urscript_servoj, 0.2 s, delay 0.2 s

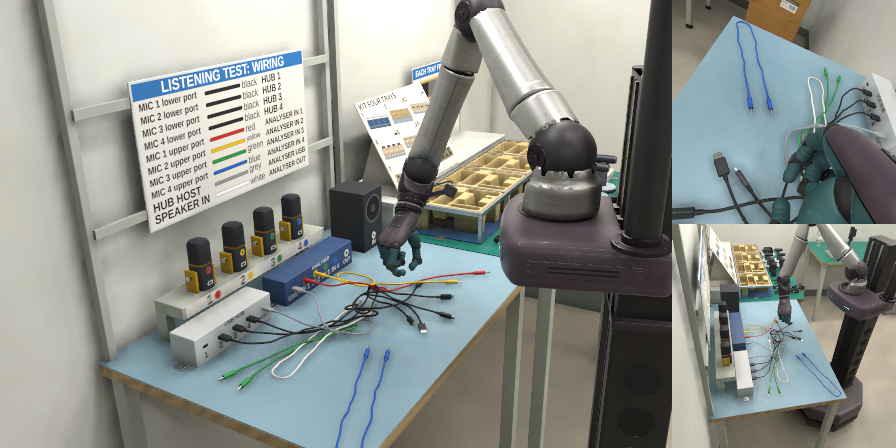R joints 53 51 15 113 35 38 -127, 357 -121 97, -18 5 -98, 53 85 -5, 7, tips 17 31 106, 18 62 108, 6 43 74, -10 40 66, -22 39 60. Torso joints 776. Base. Camera 123 1210 729, 26 -90 -35, -96 -27 -4
servoj([0.9240, 0.8903, 0.2687, 1.9741, 0.6030, 0.6552, -2.2249])
rq_move(237)
set_thumb([0.017, 0.031, 0.106])
set_index([0.018, 0.062, 0.108])
set_middle([0.006, 0.043, 0.074])
set_ring([-0.010, 0.040, 0.066])
set_little([-0.022, 0.039, 0.060])
set_torso([0.776])
set_base([0.000, 0.000, 0.0000])

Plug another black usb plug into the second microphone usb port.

servoj([0.8202, 0.9557, 0.2231, 1.9246, 0.3487, 0.8029, -2.4066])
set_middle([0.006, 0.044, 0.074])
set_ring([-0.010, 0.040, 0.065])
set_little([-0.021, 0.039, 0.060])
